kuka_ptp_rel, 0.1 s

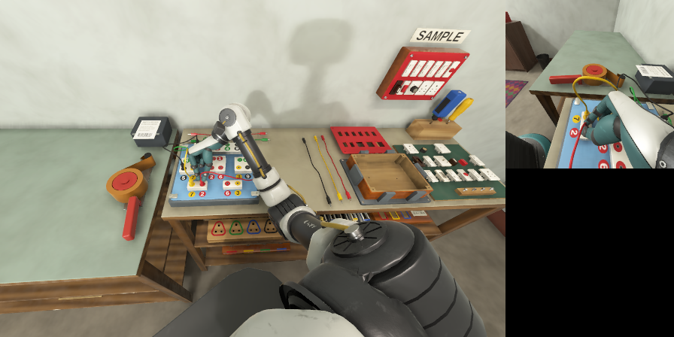R joints 32 19 104 67 -108 -1, 477 -169 84, -39 36 -84, 75 66 -6, 0, tips 16 35 125, 17 52 126, 7 44 66, -10 42 58, -22 41 53. Torso joints 284. Base. Head -38 46. Camera 95 -53 578, 48 -42 -77, -61 -79 5

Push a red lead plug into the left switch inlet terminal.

PTP_REL {A1 -0.03, A2 -0.04, A3 0.07, A4 -0.04, A5 -0.02, A6 0.03}
GRIP(4.2)
SET_thumb({thumb_x -0.1, thumb_y -2.5, thumb_z 0.5})
SET_index({index_x -0.3, index_y 3.4, index_z 0.1})
SET_middle({middle_x 0.0, middle_y -0.1, middle_z 1.7})
SET_ring({ring_x 0.1, ring_y -0.5, ring_z 1.8})
SET_little({little_x 0.1, little_y -0.6, little_z 1.1})
